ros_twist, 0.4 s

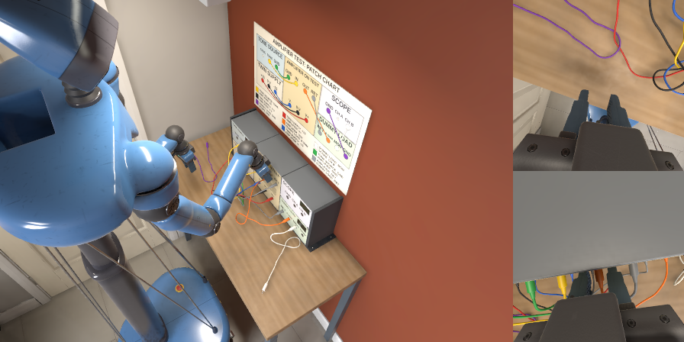R 570 42 183, 40 0 -92, 0 -100 0, 26. L 326 298 146, 16 3 -99, 20 -98 0, 30. Base. Camera 22 -781 1318, 35 57 -74, 85 -52 0

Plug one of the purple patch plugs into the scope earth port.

right_twist: {linear: {x: -0.070, y: -0.033, z: 0.103}, angular: {x: 0.00, y: 0.02, z: 0.00}}
right_gripper: {position: 0.026}
left_twist: {linear: {x: 0.065, y: 0.173, z: -0.028}, angular: {x: 0.05, y: -0.14, z: 0.95}}
left_gripper: {position: 0.030}
cmd_vel: {linear: {x: 0.000, y: 0.000}, angular: {z: 0.000}}
